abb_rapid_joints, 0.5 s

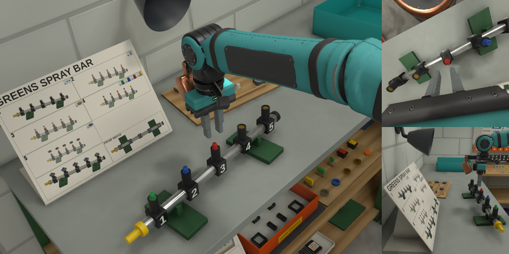R joints -8 -8 111 0 77 5, 567 67 152, 0 0 -100, -4 100 0, 23. Base. Camera -133 446 782, 72 -33 -61, -49 -87 -10
MoveAbsJ [-7.5,-7.7,110.7,0.0,77.0,5.0], vmax, fine, tool0;
g_MoveTo 23.1;
Set_base [0.0,0.0,0.0];

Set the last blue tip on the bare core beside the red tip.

MoveAbsJ [1.9,2.5,99.9,-0.2,77.7,5.1], vmax, fine, tool0;
Set_base [-0.1,0.1,0.0];
